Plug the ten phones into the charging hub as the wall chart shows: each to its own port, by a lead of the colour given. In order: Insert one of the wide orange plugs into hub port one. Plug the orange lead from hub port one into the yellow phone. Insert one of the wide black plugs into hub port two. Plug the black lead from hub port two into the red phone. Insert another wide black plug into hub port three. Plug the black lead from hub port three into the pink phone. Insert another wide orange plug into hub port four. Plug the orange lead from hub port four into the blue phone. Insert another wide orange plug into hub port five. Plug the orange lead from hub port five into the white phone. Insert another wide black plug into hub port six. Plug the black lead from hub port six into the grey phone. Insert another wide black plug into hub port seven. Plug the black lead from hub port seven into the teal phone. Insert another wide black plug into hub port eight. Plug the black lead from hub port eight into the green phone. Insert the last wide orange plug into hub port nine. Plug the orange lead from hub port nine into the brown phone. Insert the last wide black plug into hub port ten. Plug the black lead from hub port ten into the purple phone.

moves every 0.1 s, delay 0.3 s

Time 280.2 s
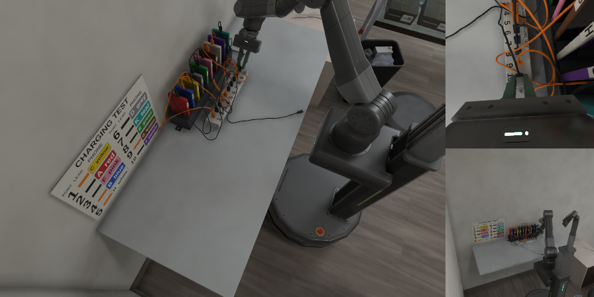C563 R520734471477584451409499541014e570620442

R501510499
R501510499
R501509498
R501505498
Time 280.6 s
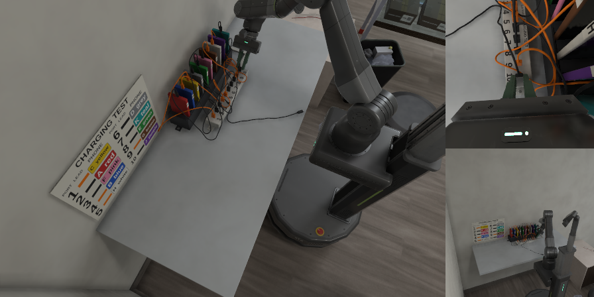C563 R519735471476584450409498541014e570621443

R501502498
R501498498
hold
hold
R501498499500500500510
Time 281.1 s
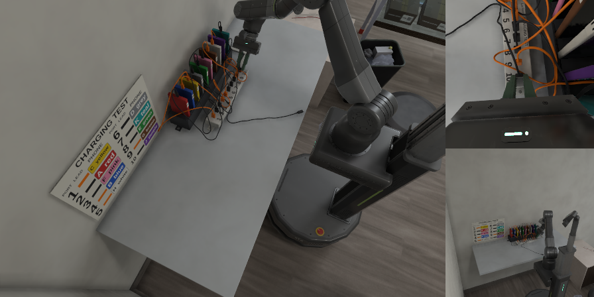C563 R519736471476584450409499542014e569622444

R501498499500500500509
hold
hold
hold
R501499499
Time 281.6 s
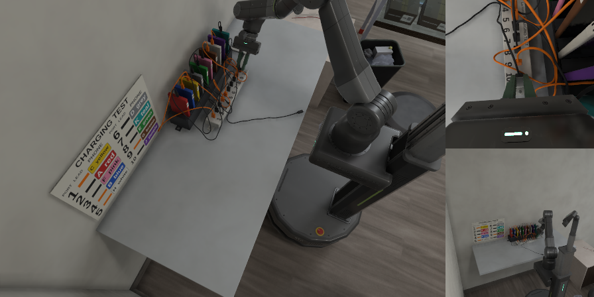C563 R519736471477584451409499542014e569621443

R501496501
R502490504499500499500
R505479510501500499500
R507466516504500498500
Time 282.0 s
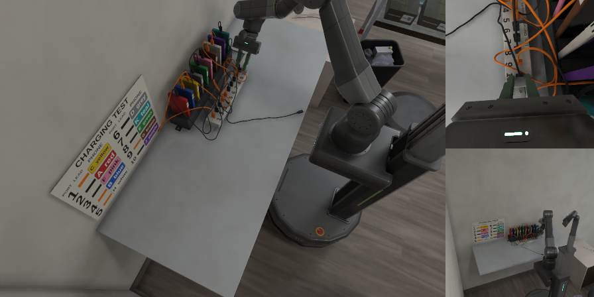C563 R520736471477584451409499542023e570621443

R514460512510500495500
R524461502517500492500
R533471485523500490500
R541486467527500488500
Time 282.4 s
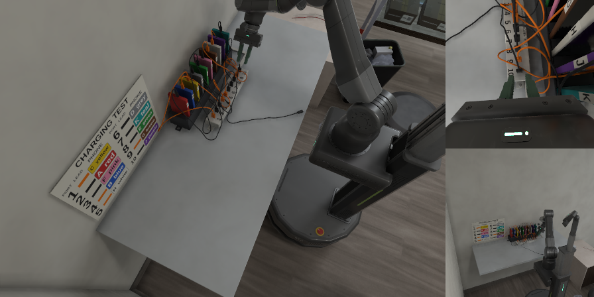C563 R521727476478586453409500542023e573617441

R544497456530500487508
R543499454530499487500
R538499456529499487500
R532500460526500488500
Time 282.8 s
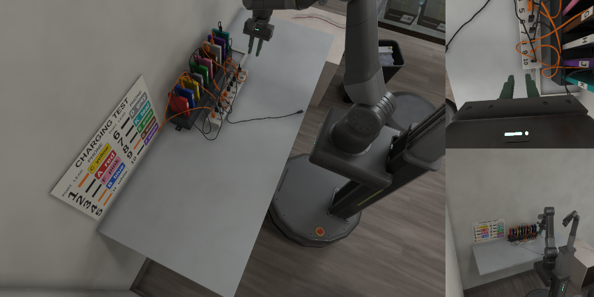C563 R535715470492598483409500542023e584600421

R529501461524500489500
R528502462523500490500
R529505459524500490500
R531510456525500489500
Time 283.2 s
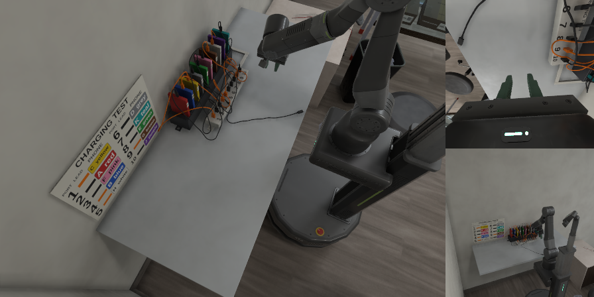C563 R551715451512596525409500542031e593590399

R533516454525500489500
R534522452524500489500
R532526459520501491500
R528529471513501494500
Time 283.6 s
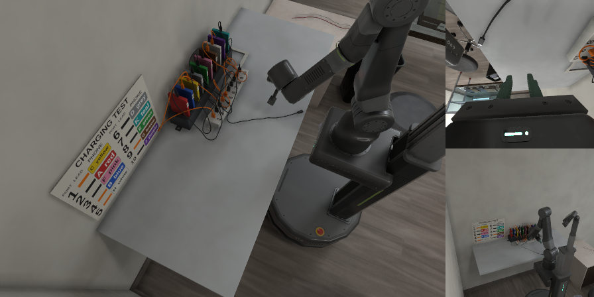C563 R564717433526577558409500541031e589591386

R522527485507502496500
R513522499
R506517506
R503511506
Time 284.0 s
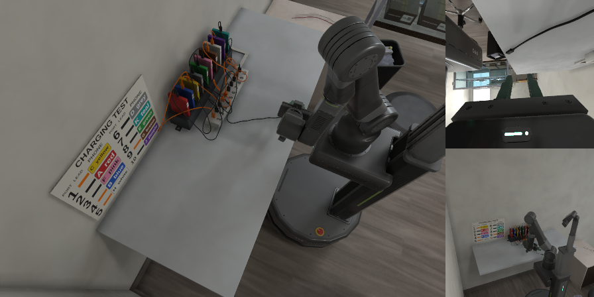C563 R577728415533552578408499540031e565607360

R502505503
R502502501
hold
hold
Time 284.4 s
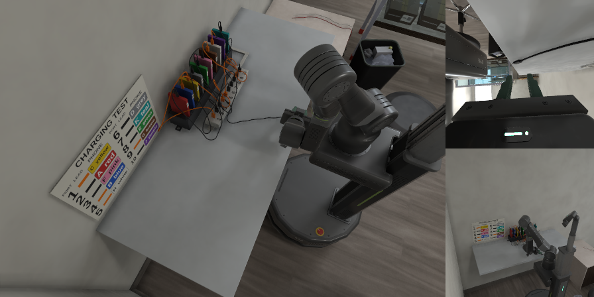C563 R580735416536550579409500541031e556616355

hold
hold
R501500501
R501500502
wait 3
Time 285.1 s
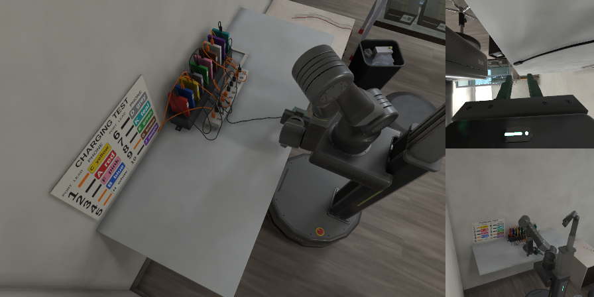C563 R580736416536550579409500542031e555616355

R501502503500509500489
R502505506500520501500
R502507507500529501500
R503507507500535500500
R504507507500538500500
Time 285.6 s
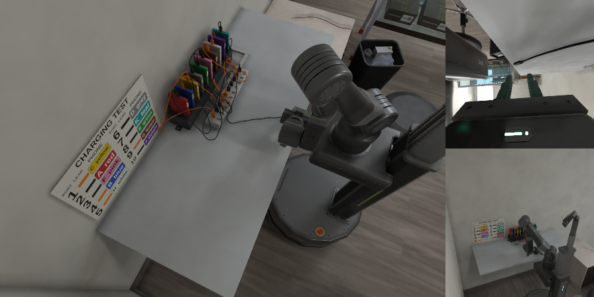C563 R581736416540550577411500546031e554617358

R505508507500535500500
R505510506499522500500
R506511505500508500500
R506508503
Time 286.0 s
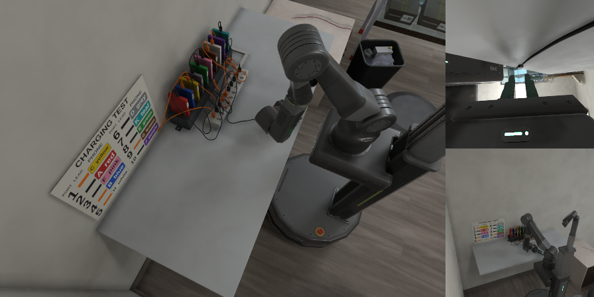C563 R582739419572550548445499584020e547619378

R504505501500500500479
hold
R501501501
hold
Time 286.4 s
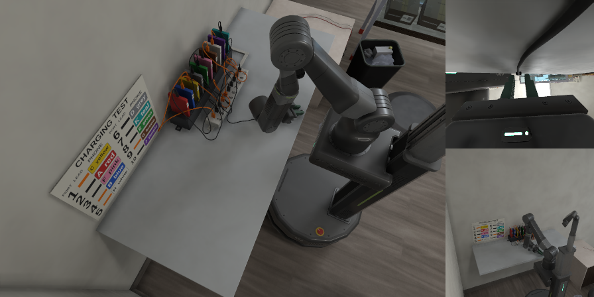C563 R584743421580550532463500593020e543624387

hold
hold
hold
hold
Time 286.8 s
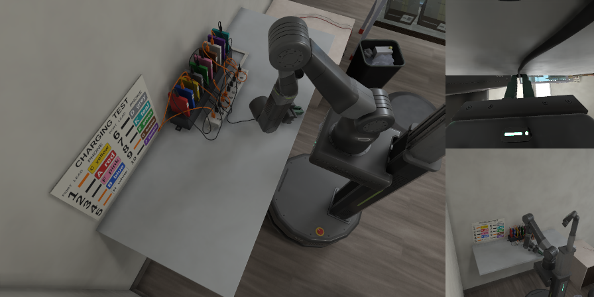C563 R584744422580550532463500593010e542624388

R499493500
R497484500500499501500
R492473502498498504500
R486463506496496508500
R474463518494493513500
R463466530491490518500
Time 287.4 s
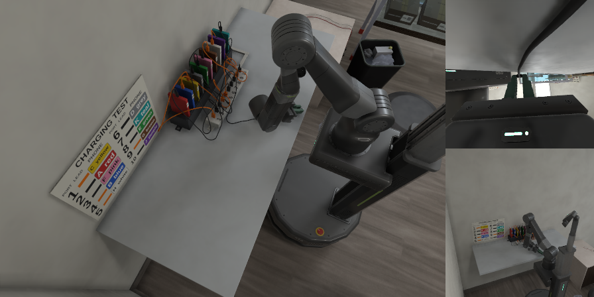C563 R583741422580551532463500593010e545621387

R457469536488488521500
R457469537487486523500
R456470537484485524500
R456470536482485524500
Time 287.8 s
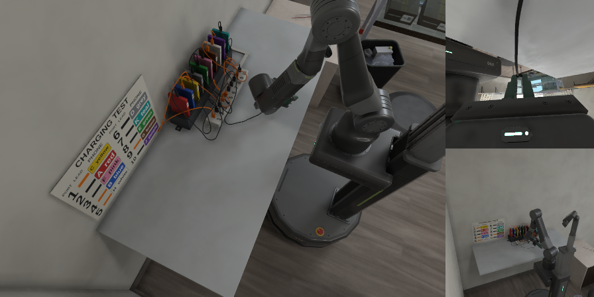C563 R571725429565569533454501589010e567602391

R457471535481486523500
R459472534480486521500
R459472534479485520500
R458471535478485519500
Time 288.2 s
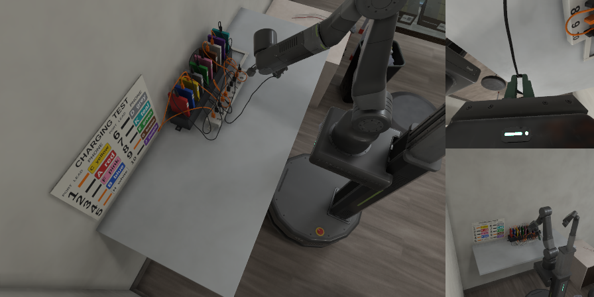C563 R552712446529593523436501577010e589592398

R457470536477486517500
R456472535477487516500
R457482532479488513500
R460494527481489511500
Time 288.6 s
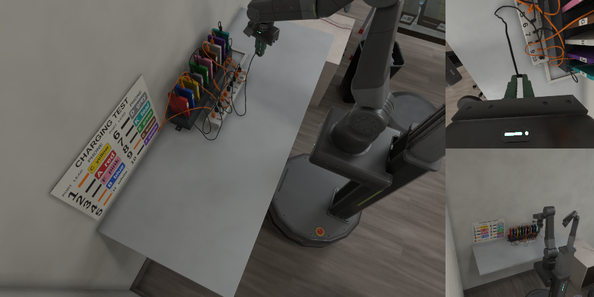C563 R534700461497600495420501561010e591593408

R467509519486492508500
R474518512491495504500
R477515507
R479508506499500501500
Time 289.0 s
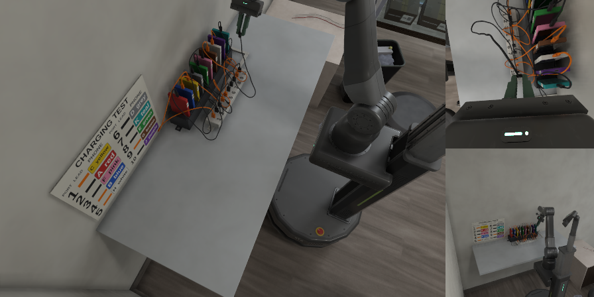C563 R515691476481590462411500545010e579605429

R486503504
R492502503
R496500501
hold
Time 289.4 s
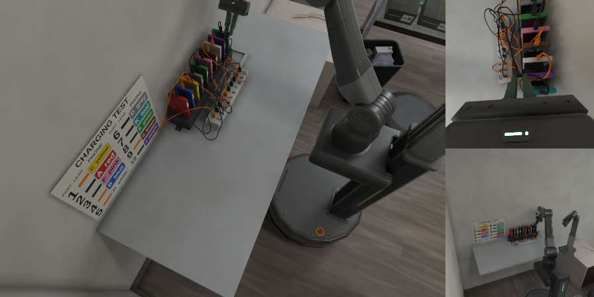C563 R504697482479586454409500540010e571616438

hold
hold
hold
hold
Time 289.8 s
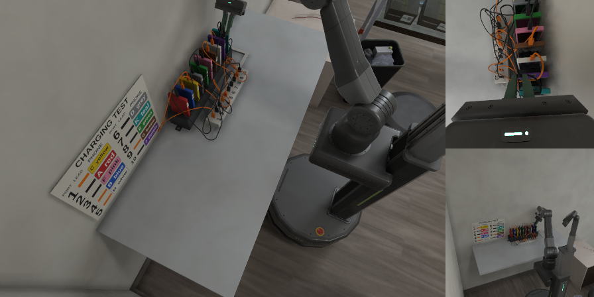C563 R502698483479586454409499541010e569618439

R500499497
hold
hold
R501499499
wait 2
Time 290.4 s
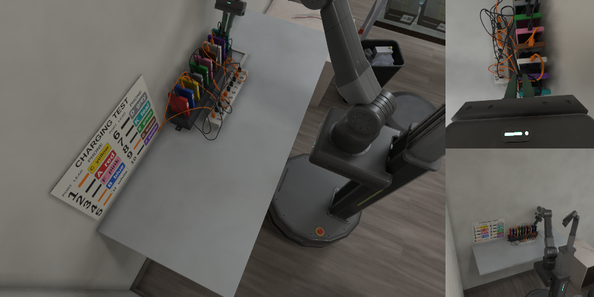C563 R502698482479586454409499541010e569618439

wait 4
R495501502
R488502504
R486502505
R487500505
R490500504
R493500502
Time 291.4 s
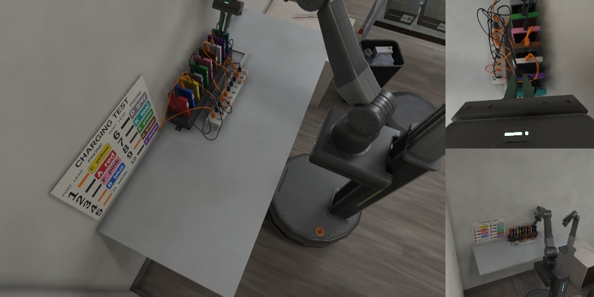C563 R498698484479586454409500541010e567620440

R496501500
R498502499
R500503499
R501504499
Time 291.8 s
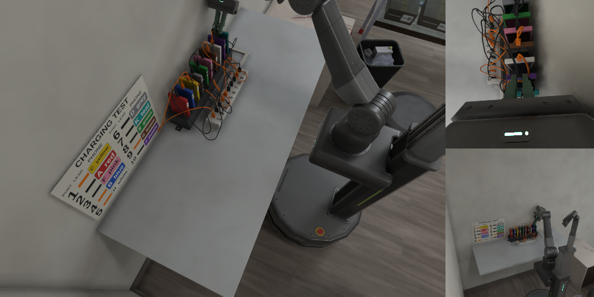C563 R494699486479586454409500541010e564625442

R501506499
R500508499
R500510499500500500500
R501511499
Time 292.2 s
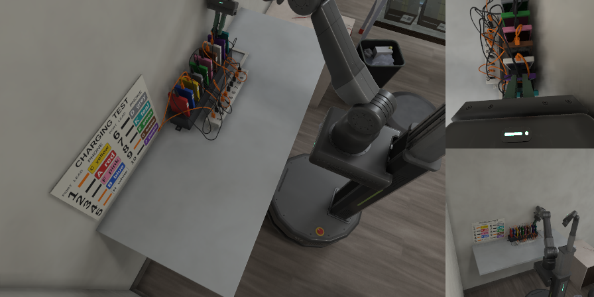C563 R494700486478586454409499541010e563625442

R501510499
R501507499
R501502499
R501499499
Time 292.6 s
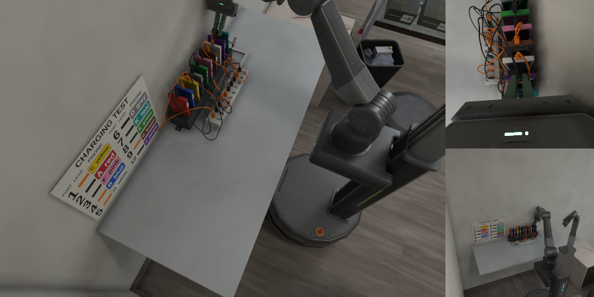C563 R494702486477585453409498541010e563626443

R501498498
hold
hold
hold
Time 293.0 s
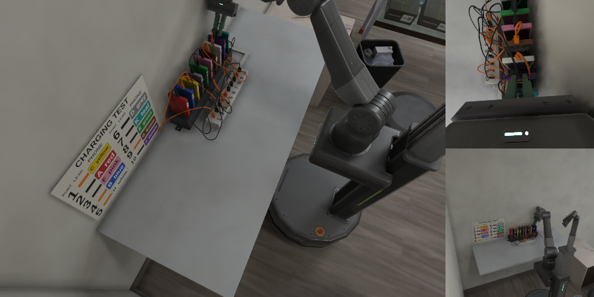C563 R494702486478586453409499541010e563626443

R501498499500500500510
R500498499500500500509
hold
hold
R501499500
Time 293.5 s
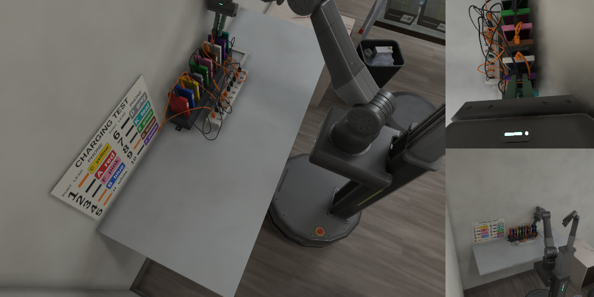C563 R494702486478586454409499541010e563626442

R503493502
R505485505500500499500
R507473510501500498500
R511463514503500498500
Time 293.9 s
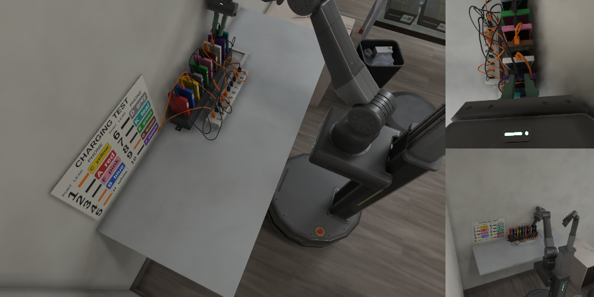C563 R494701486478586454409499541019e563626442

R523461510506500498500
R535465501508500496530
R546475488510500495500
R554487478512500495500
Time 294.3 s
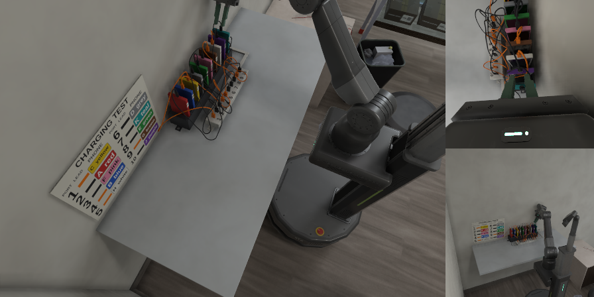C563 R497691491480587455409500541019e565625443

R559492474513499495500
R559493473512499494500
R558494474512500494500
R556494474511500495500
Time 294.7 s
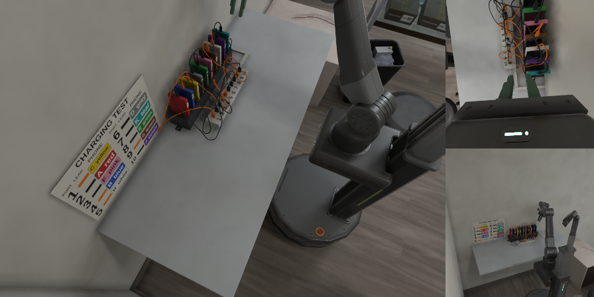C563 R516680487486594469409500541037e579607431

R549495477508500496500
R540498482506500497500
R527500488
R517500492502499498500
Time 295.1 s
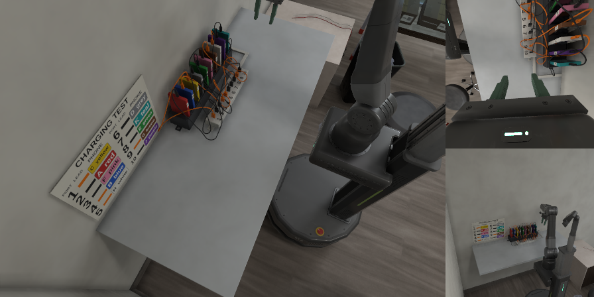C563 R541677475493599486409500541049e598592412

R508500496
hold
hold
hold
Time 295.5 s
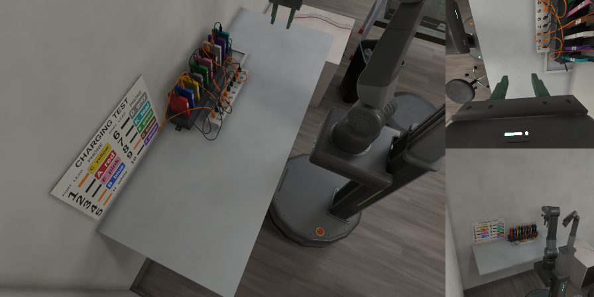C563 R554677470496600492409500541049e607588403

hold
hold
hold
hold
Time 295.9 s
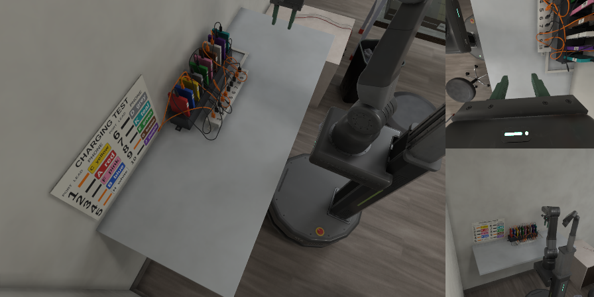C563 R555677469497600492409500540049e607588403

hold
hold
hold
hold
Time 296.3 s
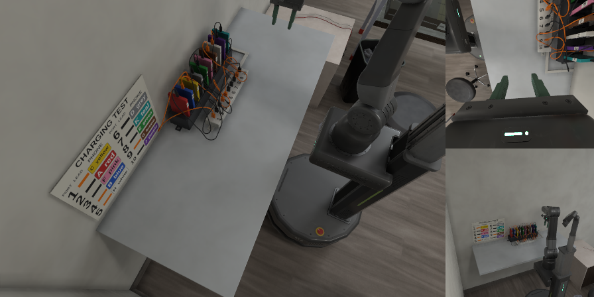C563 R555677469497600492408500540049e607588403

hold
hold
hold
hold
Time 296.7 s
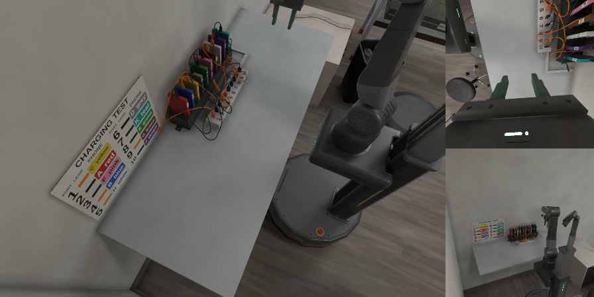C563 R555677469497600492408500540049e607588403

done
